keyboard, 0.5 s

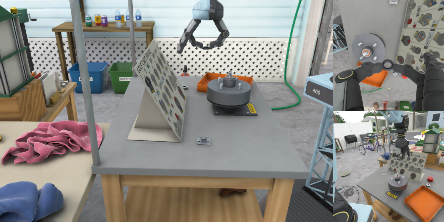R 147 284 1130, 0 100 0, -100 0 3, 23, tips 0 -26 158, 30 100 175, 0 20 160, -30 97 176. Base. Camera 555, 0 44 90, 100 1 0

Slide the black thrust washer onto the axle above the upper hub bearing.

> d89 f54 w9 q18 x15
